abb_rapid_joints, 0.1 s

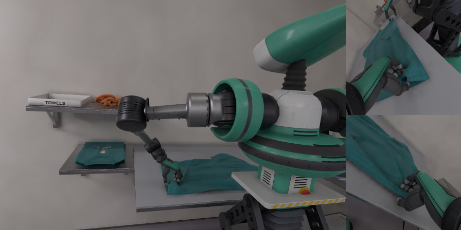R joints -58 35 7 136 -5 -33 41, 257 -279 841, 17 0 -99, 99 -1 17, 31, tips 16 26 123, 21 71 125, 4 73 125, -12 71 122, -28 73 110. L joints 71 77 -107 101 123 -44 -91, 336 287 843, 1 0 -100, -3 100 0, 29, tips 16 -29 123, 21 -71 124, 4 -75 124, -13 -73 122, -28 -76 109. Torso joints 353. Base. Camera -495 517 1354, 95 -24 -19, -23 -97 9
T_ROB_R: MoveAbsJ [-58.0,35.5,7.0,135.9,-5.3,-32.7,41.0], vmax, fine, tool0;
T_ROB_R: g_MoveTo 31.1;
T_ROB_R: Set_thumb [15.6,26.0,123.5];
T_ROB_R: Set_index [20.8,71.2,124.9];
T_ROB_R: Set_middle [4.2,72.9,124.9];
T_ROB_R: Set_ring [-12.2,71.0,121.7];
T_ROB_R: Set_little [-27.5,72.9,109.5];
T_ROB_L: MoveAbsJ [70.9,76.6,-107.0,101.3,123.1,-43.8,-90.7], vmax, fine, tool0;
T_ROB_L: g_MoveTo 29.1;
T_ROB_L: Set_thumb [15.9,-28.8,122.5];
T_ROB_L: Set_index [20.9,-70.8,124.5];
T_ROB_L: Set_middle [4.2,-75.0,124.5];
T_ROB_L: Set_ring [-12.6,-73.4,121.7];
T_ROB_L: Set_little [-27.7,-75.6,109.2];
Set_torso [352.8];
Set_base [0.0,0.0,0.0];

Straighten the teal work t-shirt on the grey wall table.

T_ROB_R: g_MoveTo 28.8;
T_ROB_R: Set_thumb [14.6,24.0,124.5];
T_ROB_R: Set_index [20.8,70.2,125.9];
T_ROB_R: Set_middle [4.2,71.9,125.9];
T_ROB_R: Set_ring [-12.2,69.0,121.7];
T_ROB_R: Set_little [-27.5,71.9,109.5];
T_ROB_L: g_MoveTo 8.4;
T_ROB_L: Set_thumb [16.9,-43.8,118.5];
T_ROB_L: Set_index [20.9,-60.8,122.5];
T_ROB_L: Set_middle [4.2,-67.0,123.5];
T_ROB_L: Set_ring [-12.6,-68.4,121.7];
T_ROB_L: Set_little [-27.7,-69.6,109.2];
Set_base [0.0,0.1,0.0];
